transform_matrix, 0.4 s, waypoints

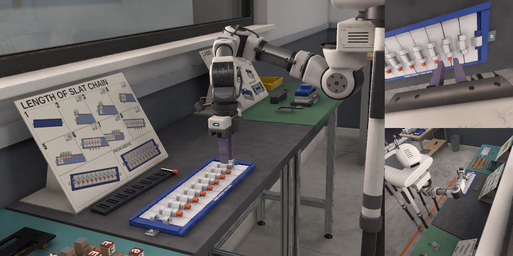R 464 346 61, -1 0 -100, 1 -100 0, 21. Base. Camera -32 1382 477, 48 -83 -28, -87 -49 -5
matrix: 1.000 0.010 -0.008 0.464 0.010 -1.000 -0.001 0.346 -0.008 0.001 -1.000 0.061; gripper: 0.021
base: 0.000 0.000 0.000

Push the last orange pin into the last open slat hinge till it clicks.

matrix: 0.998 -0.061 0.004 0.580 -0.061 -0.998 0.003 0.382 0.004 -0.003 -1.000 0.074; gripper: 0.026
